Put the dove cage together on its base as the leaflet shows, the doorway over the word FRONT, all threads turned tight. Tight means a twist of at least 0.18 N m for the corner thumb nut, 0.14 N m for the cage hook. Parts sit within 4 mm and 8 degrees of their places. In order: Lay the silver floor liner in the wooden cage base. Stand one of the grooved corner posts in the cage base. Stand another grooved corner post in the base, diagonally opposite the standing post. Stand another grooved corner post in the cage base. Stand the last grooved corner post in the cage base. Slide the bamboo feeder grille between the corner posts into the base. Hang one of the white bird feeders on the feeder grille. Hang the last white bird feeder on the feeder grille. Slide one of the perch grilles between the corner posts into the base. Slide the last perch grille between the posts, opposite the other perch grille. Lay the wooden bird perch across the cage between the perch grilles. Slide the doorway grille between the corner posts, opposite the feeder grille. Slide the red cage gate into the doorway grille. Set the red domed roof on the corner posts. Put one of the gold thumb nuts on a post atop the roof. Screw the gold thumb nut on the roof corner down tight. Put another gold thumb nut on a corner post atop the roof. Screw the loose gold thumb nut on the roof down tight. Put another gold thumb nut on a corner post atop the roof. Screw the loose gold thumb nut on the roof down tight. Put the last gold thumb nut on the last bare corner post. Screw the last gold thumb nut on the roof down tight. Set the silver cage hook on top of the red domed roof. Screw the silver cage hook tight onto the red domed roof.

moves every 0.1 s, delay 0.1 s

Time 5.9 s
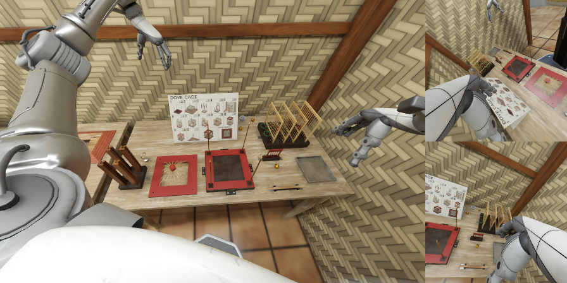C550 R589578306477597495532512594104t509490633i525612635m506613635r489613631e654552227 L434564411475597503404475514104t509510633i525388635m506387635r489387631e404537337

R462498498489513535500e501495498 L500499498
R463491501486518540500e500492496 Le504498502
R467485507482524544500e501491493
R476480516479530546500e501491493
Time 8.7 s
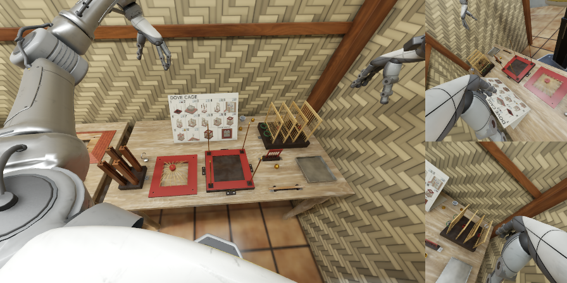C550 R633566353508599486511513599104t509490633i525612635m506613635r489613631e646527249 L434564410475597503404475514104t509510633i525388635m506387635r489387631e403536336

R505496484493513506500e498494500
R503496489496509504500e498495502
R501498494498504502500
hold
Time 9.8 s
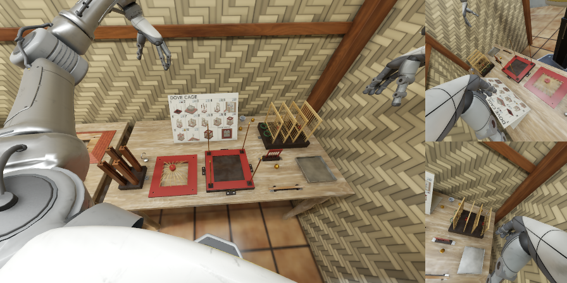C550 R634565346492597475530526592104t509490633i525612635m506613635r489613631e646522247 L434564410475597503404475514104t509510633i525388635m506387635r489387631e403536336

hold
R501510498501504499500
R503522497501509498500
R505535497502513498500
R506544497503516497500
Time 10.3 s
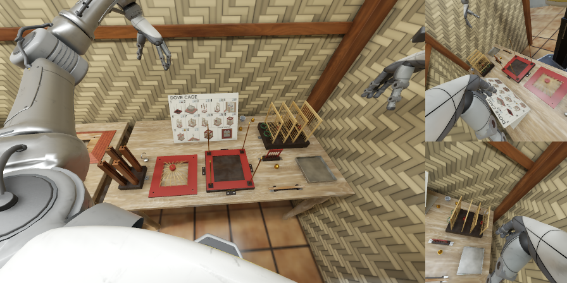C550 R635569346492597477536525590104t509490633i525612635m506613635r489613631e646524246 L434564410475597503404475514104t509510633i525388635m506387635r489387631e403536336

R506549497503518496500
R505550497504519496500
R505551497504519496500e501521508
R505552497503520496500
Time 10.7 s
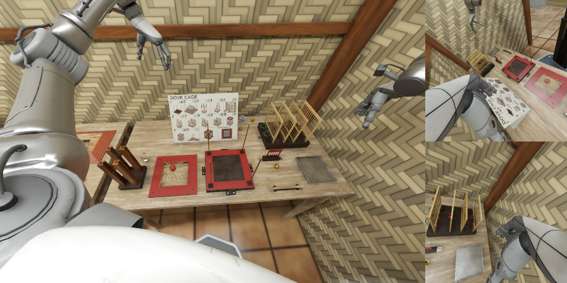C550 R637590346492598483560518578104t509490633i525612635m506613635r489613631e648532246 L434564410475597503404475514104t509510633i525388635m506387635r489387631e403536336

R505551497503519496500
R505552497503519496500
R505552497504520496500
R505552497504520496500e494532518
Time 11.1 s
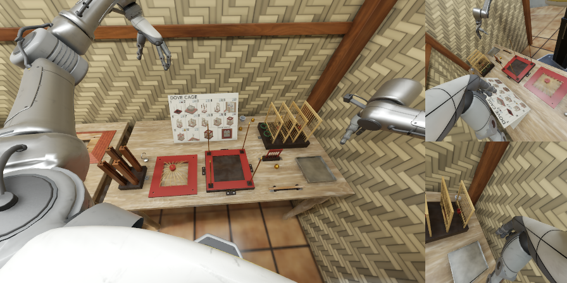C550 R640613345493599490581511557104t509490633i525612635m506613635r489613631e648543249 L434564410475597503404475514104t509510633i525388635m506387635r489387631e403536336

R506551497503519495500e491531520
R505551497503519495500e489535520
R505551497504519496500e488536518
R504552497503519496500e485537519
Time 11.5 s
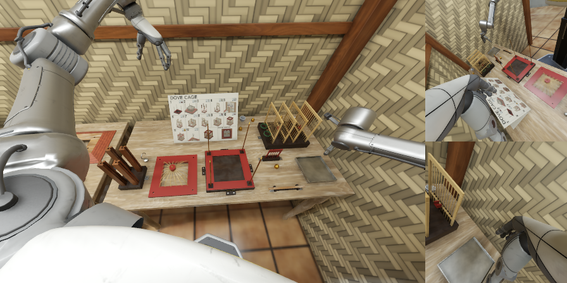C550 R643636345497600496595504531104t509490633i525612635m506613635r489613631e645557256 L434564410475597503404475514104t509510633i525388635m506387635r489387631e403536336

R504548498503515496500e484535518
R503544499502510497500e485531513
R501534498501505499500
R500523498
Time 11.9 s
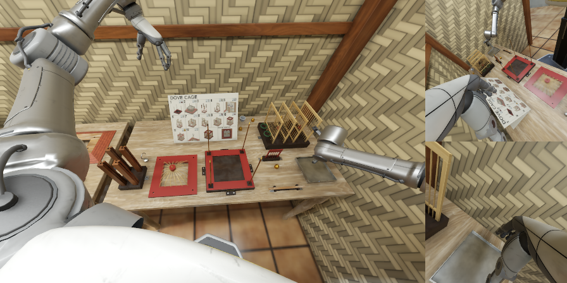C550 R645658344502600500600498509104t509490633i525612635m506613635r489613631e640571262 L434564410475597503404475514104t509510633i525388635m506387635r489387631e403536336

R500511499
hold
hold
hold
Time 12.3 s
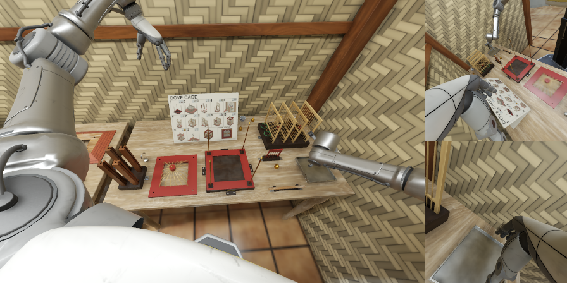C550 R644664344502600500600498508104t509490633i525612635m506613635r489613631e638576263 L434564410475597503404475514104t509510633i525388635m506387635r489387631e403536336

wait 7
R500498498
hold
R500499498
hold
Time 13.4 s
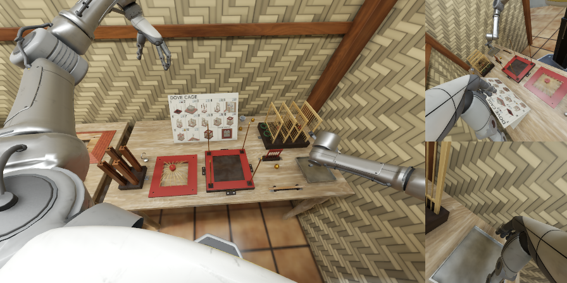C550 R644664344502600500600498508104t509490633i525612635m506613635r489613631e638575263 L434564410475597503404475514104t509510633i525388635m506387635r489387631e403536336

hold
R502507499
R503516500500500499500
R502522500
R501523499
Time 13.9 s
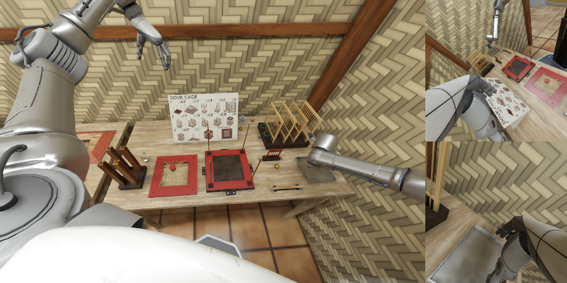C550 R645669344503600500600497508104t509490633i525612635m506613635r489613631e636579264 L434564410475597503404475514104t509510633i525388635m506387635r489387631e403536336

R500519498e491512506
R500513499e493507505
R500506499
hold
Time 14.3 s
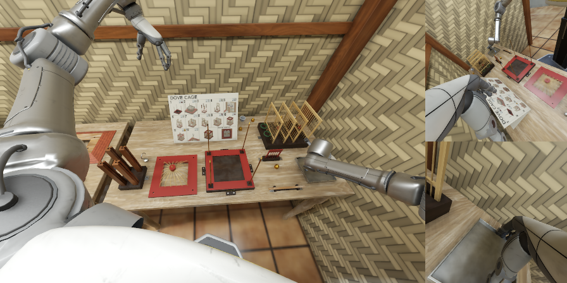C550 R645676344503600500600497508104t509490633i525612635m506613635r489613631e634583265 L434564410475597503404475514104t509510633i525388635m506387635r489387631e403536336

hold
hold
R500501498
R500503499
R500504499
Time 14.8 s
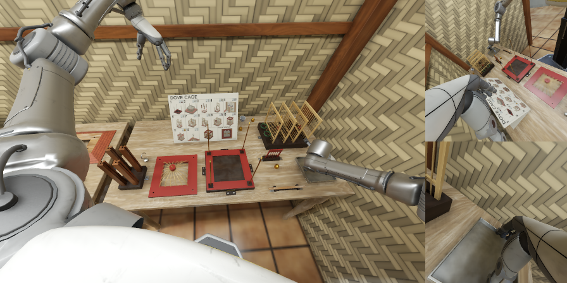C550 R646677344503600500600497508104t509490633i525612635m506613635r489613631e634583265 L434564410475597503404475514104t509510633i525388635m506387635r489387631e403536336

R500505499
R500505499
R500504499
R500504498
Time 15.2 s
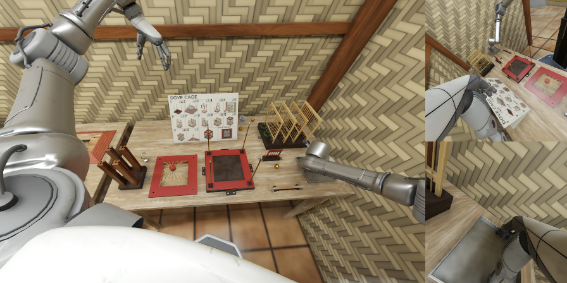C550 R646679344503600500600497508104t509490633i525612635m506613635r489613631e633585265 L434564410475597503404475514104t509510633i525388635m506387635r489387631e403536336

R500507498
R500499499
hold
hold
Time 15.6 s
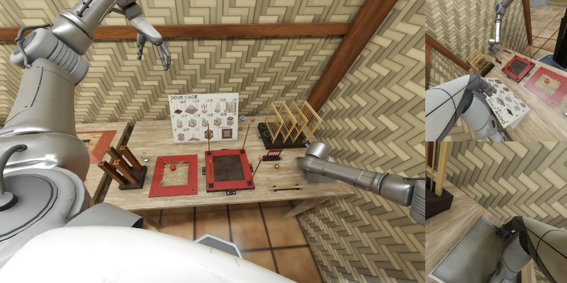C550 R646679345503600500600497508104t509490633i525612635m507613635r489613631e633585266 L434564410475597503404475514104t509510633i525388635m506387635r489387631e403536336

hold
hold
hold
R500501498t500501500
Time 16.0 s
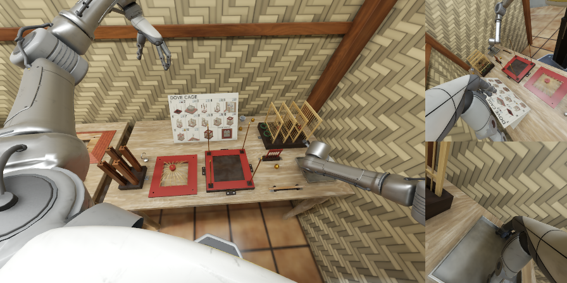C550 R646679344503600500600497508104t509489633i525612635m506613635r489613631e633585265 L434564410475597503404475514104t509510633i525388635m506387635r489387631e403536336

R500503498
hold
Rt500502501
hold
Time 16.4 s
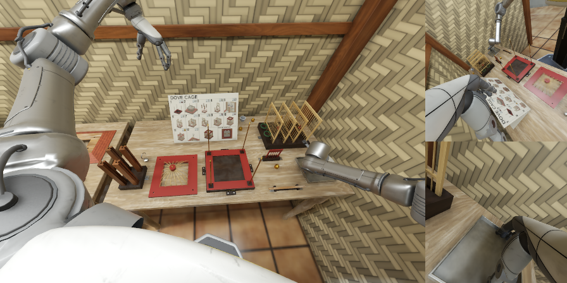C550 R646680345503600500600497508104t509489633i525612635m507613635r489613631e633585265 L434564410475597503404475514104t509510633i525388635m506387635r489387631e403536336

hold
Rt499488495i501507497m500514497
Rt498480491m499514497
Rt498479489i501509496m499514496
